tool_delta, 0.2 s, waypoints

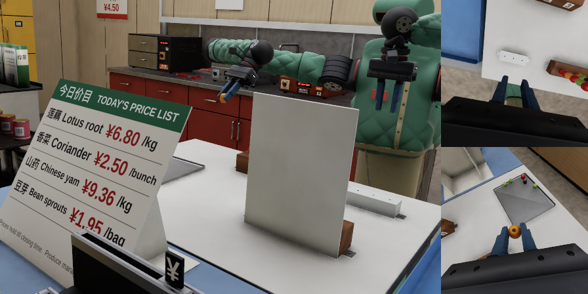R 24 235 1425, -59 70 -40, -56 0 83, 25. L 447 187 1101, 0 100 0, -78 0 63, 28. Base. Camera 476, 1 28 96, 100 -5 0

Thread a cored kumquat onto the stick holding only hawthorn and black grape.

R493467461513500487496 L500500500 B500500500
